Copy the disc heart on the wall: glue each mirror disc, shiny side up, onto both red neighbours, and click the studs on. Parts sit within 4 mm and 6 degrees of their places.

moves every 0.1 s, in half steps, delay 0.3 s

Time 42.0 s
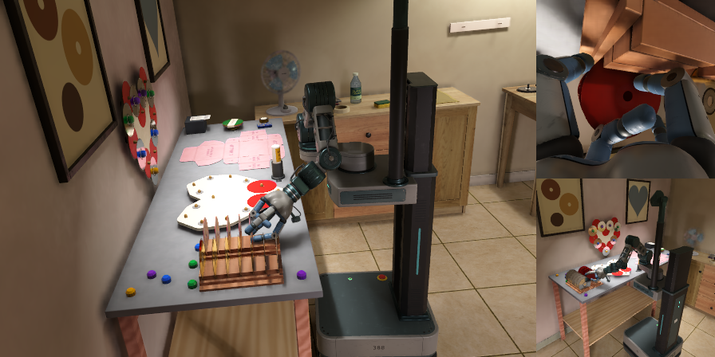C525 R468685558421550464502444417118t500432657i529500657m500569658r524500598e533598618

Rt500503500m500494500
Rt500504501m500493500
hold
Rt500505501
hold
R500498500
R500482500
R501464502
R504450505496502497500
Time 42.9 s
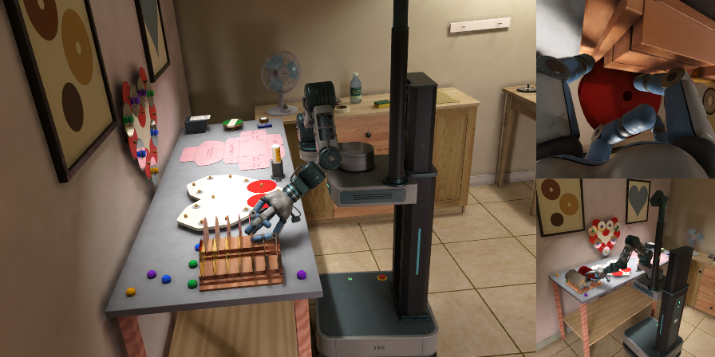C525 R468685558421550464502444417113t500434658i529500657m500566658r524500598e533599618

R510446513490508494500
R523444529478518486500
R528448549468530480500t500499499m500497500
R515464568463538478500t500499498m500495500
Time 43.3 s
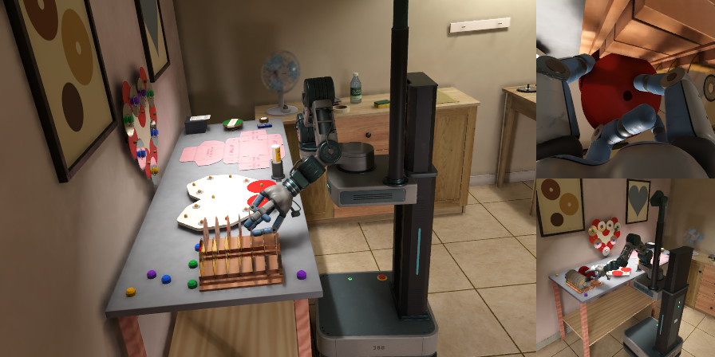C525 R469678558421550464502443418113t500434658i529500657m500566658r524500598e533594622

R495482582460540477500t500498498m500494500
R480494594459542480500t500500498m500494500
R476498598459542480500t500503500m500494500
R475498596459542480500t500506502i499500501
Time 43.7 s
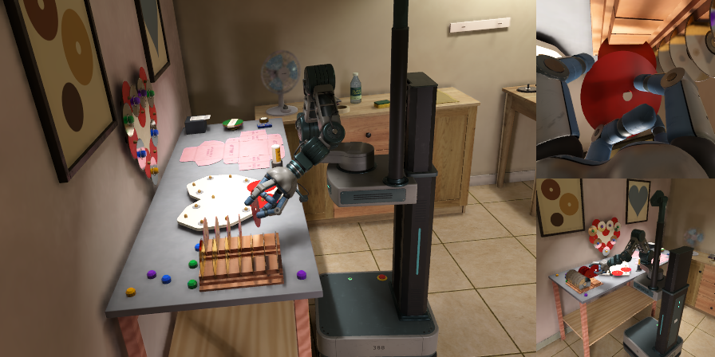C525 R473668568421553468479429433114t500432657i529500657m500566657r524500598e535587634

R473498597459544480500
R474500599459544480500
R476502598459542480500t500503501m500501500
R475504596460542477500t500504500i500500499
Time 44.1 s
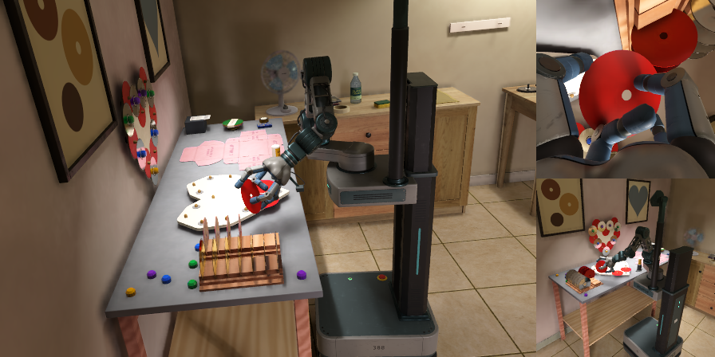C525 R468667588421557476451419468113t500432656i529500657m500564657r524500598e534583648

R473504597460542477500t500506500i501500499
R473506597460542481500t500506500m500498500
R475508596461544483500t500505500m500495500
R475510596463546487500t500503500m500493500
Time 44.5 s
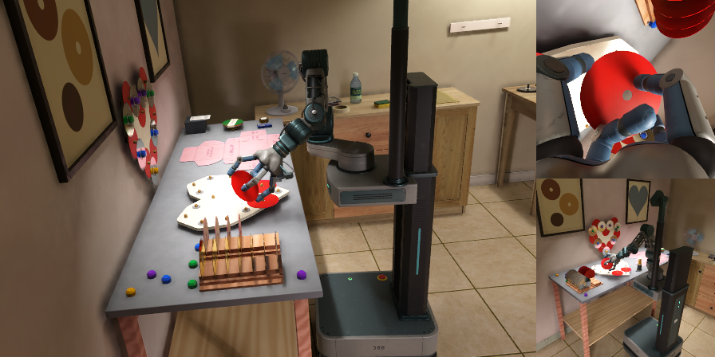C525 R463668609424562482436424511114t500433658i528500658m500566657r524500598e534579664

R473512597464548489500
R475514596464548490500
R475514596464550490500
R475516596464550490500
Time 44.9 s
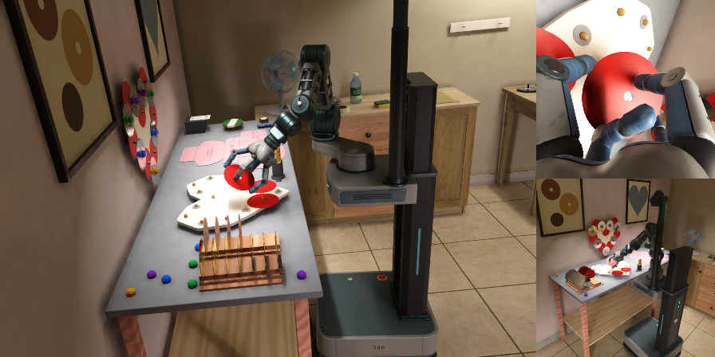C525 R458669630427567487438442552113t500435658i529500657m500567657r524500598e537577677

R475518596464548490500
R475520596464548490500
R475518596464550490500
R474518594464550490500
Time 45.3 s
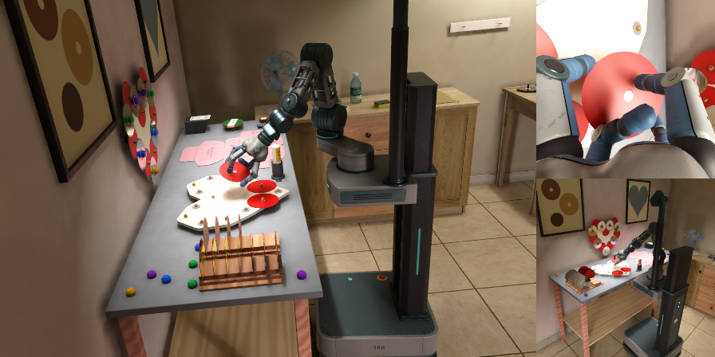C525 R452673651429570496460465585113t500435658i529500657m500567657r524500598e538577683

R475522592464548490500
R478534584465548492500
R483542570469546495500
R488540550477536498500
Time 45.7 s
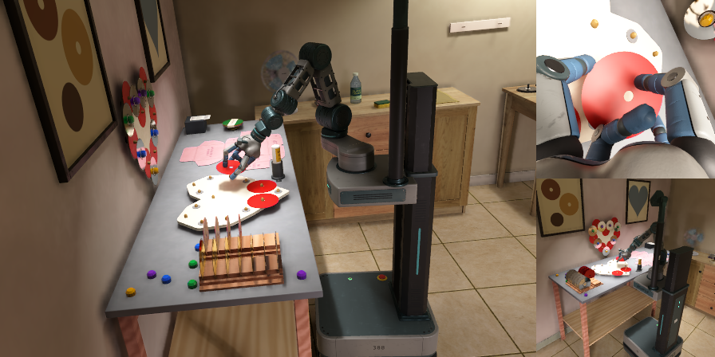C525 R447677672433575502493492599113t500435658i529500657m500567657r524500598e537577689

R494532529486524498500
R498516514493512499500
R499504503
hold
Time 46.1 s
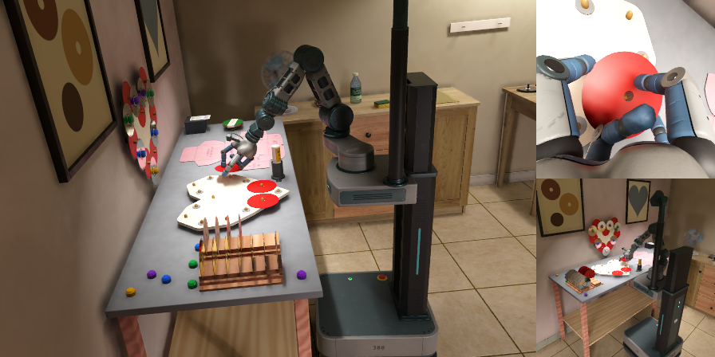C525 R443685687438578505525514596113t500435658i529500657m500567657r524500598e530580692

hold
R501512497498500496500
R501524497495498494500
R499526498495498494500
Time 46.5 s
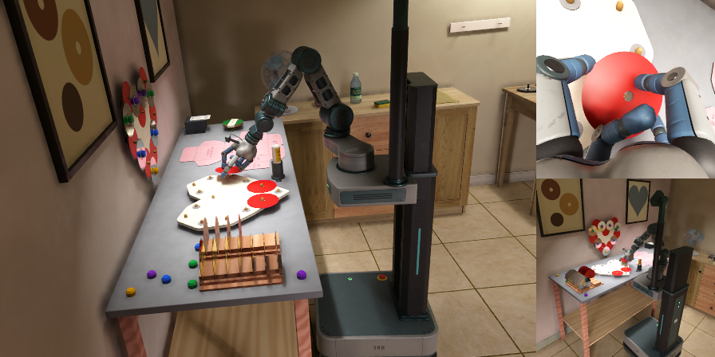C525 R443687689439579506531517594113t500435658i529500657m500567657r524500598e529581693

R500520500
R500516500497500499500
R500514500
hold
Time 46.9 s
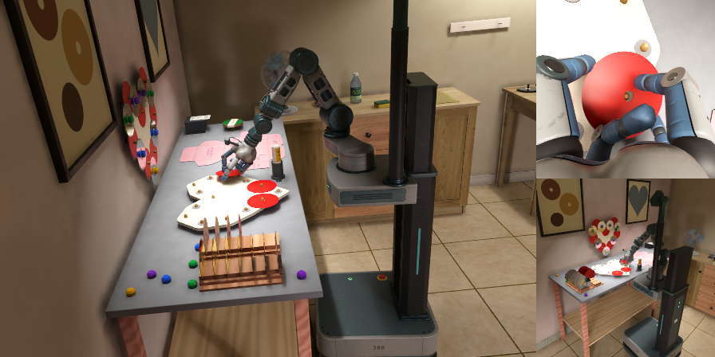C525 R443691688441581503531518593113t500435658i529500657m500567657r524500598e526582693

hold
hold
R500500500t500489499i498500501m500506500
Rm500507499
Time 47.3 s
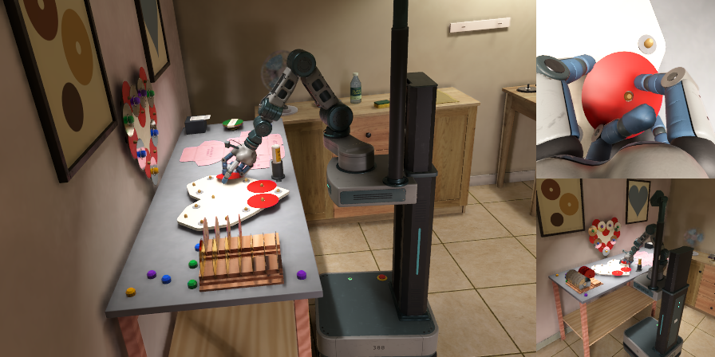C525 R443694688442581502531519593113t500435658i529500657m500567657r524500598e524583693

Rt500488498m500507499
Rt500495500m500504500
Rt500500501i500500499m500501501
Rt500503501
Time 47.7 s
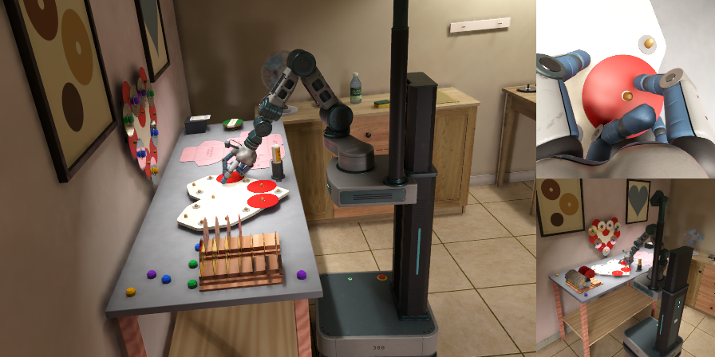C525 R443694688442581502531519593127t500426657i528500658m500571657r524500598e524583693

Ri501500500m500501501
Ri501500500m500501500
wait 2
R501482506
R502462513
R506442513504494500500
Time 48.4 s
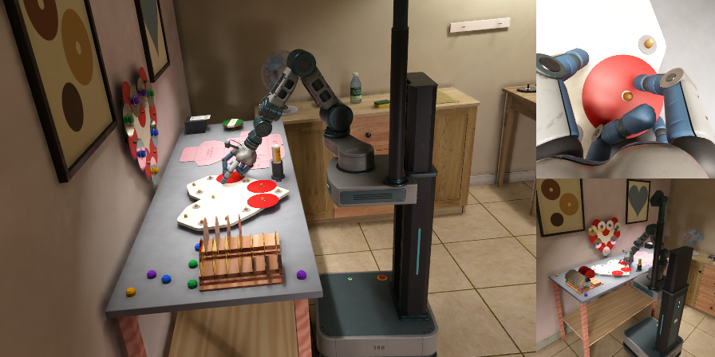C525 R443694688442581502531519593130t500425657i528500657m500574658r524500598e524583693

R509432500510486502500
R514442464520472506500
R518462427528460509500
R519472409534452511500
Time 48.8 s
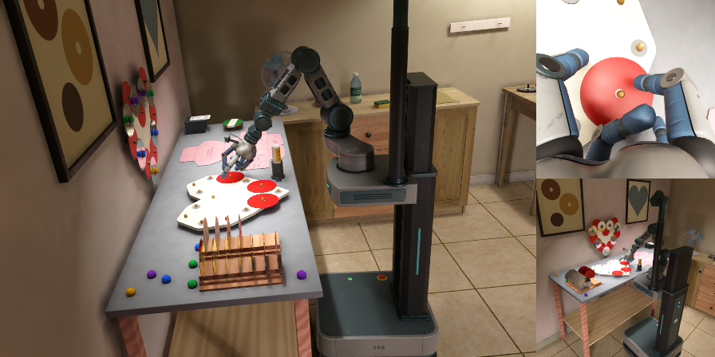C525 R444687690441581502529518594130t500425657i528500657m500574657r524500598e530581695

R518474407534450511500
R520474406534452511500
R520476406534452511500
R520478406533452509500
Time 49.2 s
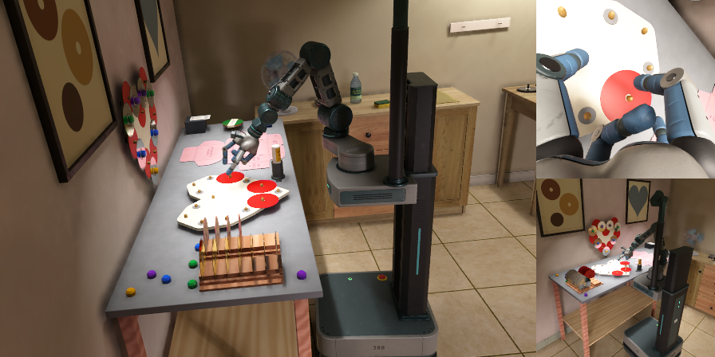C525 R447677677436577501502501600130t500425657i528500657m500574657r524500598e538577692

R519476409533452509500
R519480409534450511500
R518482407534450511500e497504475
R520486406533452509500
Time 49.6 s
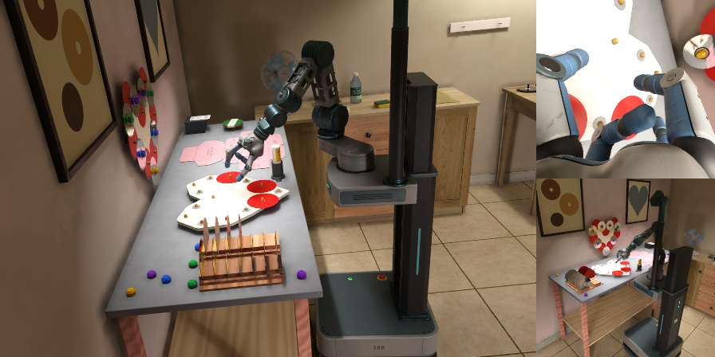C525 R451671657431573495468475591130t500425657i528500657m500574657r524500598e540576688

R521488408534452511500
R517492406536454514500
R519496405536458516500
R522498406537458518500
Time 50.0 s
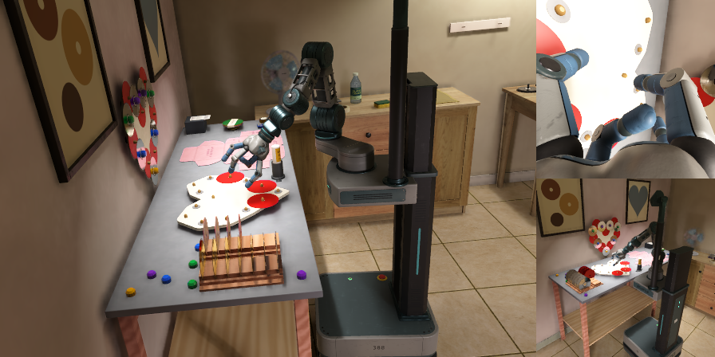C525 R454668640429570489444454569130t500425657i528500657m500574657r524500598e539576683

R520502406539458521500
R520506406539460521500
R521508404539460521500
R521510404539460521500
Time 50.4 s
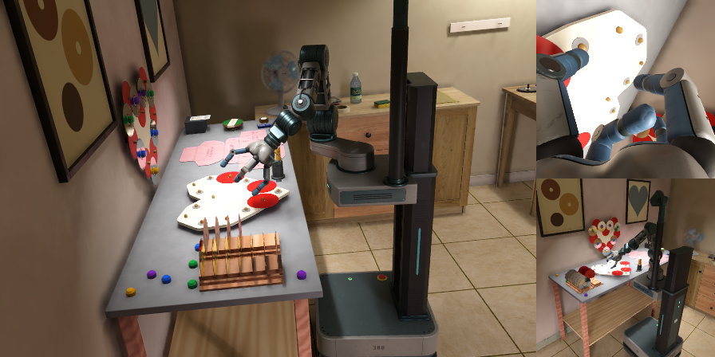C525 R459666617427566483432432527130t500425657i528500657m500574657r524500598e535577672

R520512406539460521500
R520514406539460521500
R520514406538460520500
R520514406538458520500
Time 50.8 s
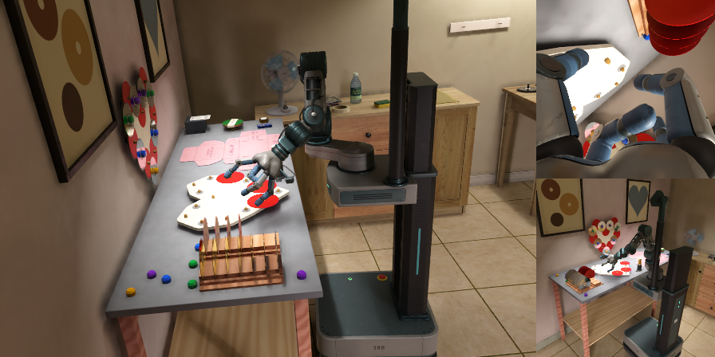C525 R463668597423560479442420485130t500425657i528500657m500574657r524500598e532581654

R516516408539458521500
R507524417538460524500
R493536426538462524500
R481544445534468521500
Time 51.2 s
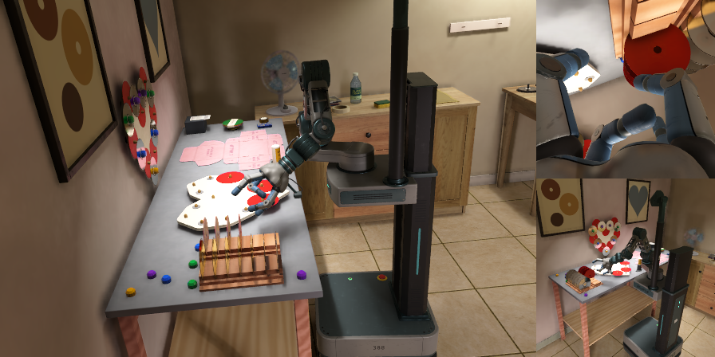C525 R467670579422556473461422451130t500425657i528500657m500574657r524500598e532585638

R472544465526476517500
R474534483514486511500e487532473
R477524493504494505500
R478518500
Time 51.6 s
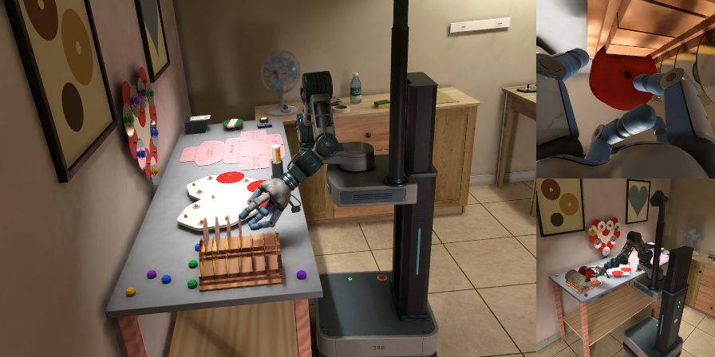C525 R467676561421552466491436423130t500425657i528500657m500574657r524500598e531592623

R478516500
R485510501
hold
hold
